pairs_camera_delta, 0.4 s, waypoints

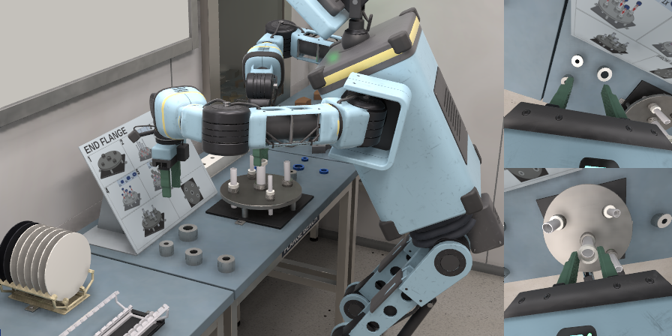R 25 -25 2112, 1 93 37, 42 -34 84, 35. L -197 47 1872, 1 93 37, 27 -36 90, 53. Base. Camera 908, -1 -93 -37

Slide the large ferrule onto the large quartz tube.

R: position x=-1 y=+13 z=+5 grip=-6 | base forward=+0 left=+0 turn_left=+0.0
